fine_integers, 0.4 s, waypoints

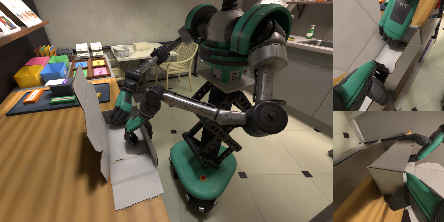R 575 30 843, 66 -11 -75, -1 99 -16, 4, tips 15 38 122, 20 57 123, 4 56 123, -13 60 122, -28 62 110. L 486 187 841, -17 8 -98, -91 38 18, 44, tips 16 -14 124, 21 -72 124, 4 -75 124, -13 -72 122, -28 -74 110. Base. Camera 543 657 1291, -27 -78 -57, -94 33 0
57481,2958,84334,-864,24195,-1893,414,1539,3766,12239,2039,5744,12291,380,5616,12267,-1262,5979,12157,-2785,6176,10958,48595,18725,84072,16810,-25287,-2382,4406,1558,-1448,12405,2069,-7215,12404,407,-7494,12417,-1278,-7248,12165,-2777,-7430,10956,0,0,0

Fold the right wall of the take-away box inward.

57790,2832,84623,-695,24055,-1045,0,2044,6691,10685,2001,4968,12001,404,5249,12137,-1263,5960,12158,-2800,6245,10959,48419,18832,83128,16680,-25151,-2692,4783,1544,-1513,12406,2056,-7850,12468,402,-7625,12490,-1281,-7241,12168,-2770,-7413,10955,-4,6,3
